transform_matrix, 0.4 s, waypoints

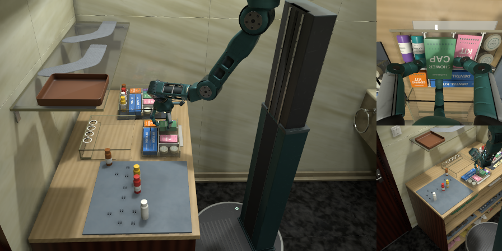R 353 -304 83, 0 -1 -100, 64 77 -1, 53, tips 0 -37 153, 34 19 152, -25 14 151. Base. Camera 592 1033 1014, -22 -79 -57, -97 24 4
matrix: -0.772 0.636 -0.003 0.353 0.636 0.772 -0.008 -0.304 -0.003 -0.008 -1.000 0.083; gripper: 0.053; thumb: 0.000 -0.037 0.153; index: 0.034 0.019 0.152; middle: -0.025 0.014 0.151
base: 0.000 0.000 0.000

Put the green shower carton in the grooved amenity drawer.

matrix: -0.768 0.640 0.002 0.352 0.640 0.768 -0.008 -0.304 -0.007 -0.004 -1.000 0.074; gripper: 0.038; thumb: 0.000 -0.031 0.151; index: 0.026 0.015 0.151
